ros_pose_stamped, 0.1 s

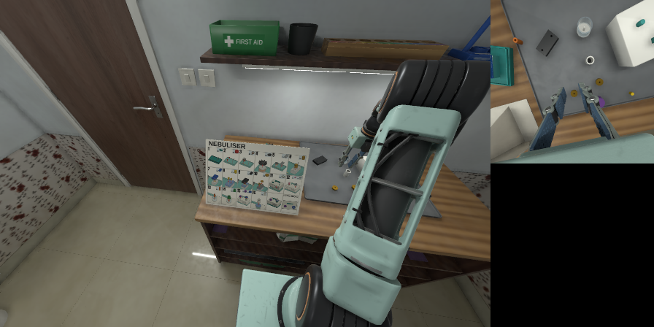R 575 -242 149, 11 0 -99, -2 -100 0, 32. Base. Camera 0 146 682, 69 9 -72, 13 -99 0
pose: {position: {x: 0.5748, y: -0.2421, z: 0.1491}, orientation: {x: -0.998, y: 0.011, z: -0.054, w: 0.002}}
gripper: {position: 0.0316}
base: {forward: 0.0000, left: 0.0000, turn_left: 0.000}

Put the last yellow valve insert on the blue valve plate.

pose: {position: {x: 0.5499, y: -0.2904, z: 0.1403}, orientation: {x: -0.999, y: 0.007, z: -0.048, w: 0.001}}
base: {forward: 0.0000, left: -0.0002, turn_left: 0.000}
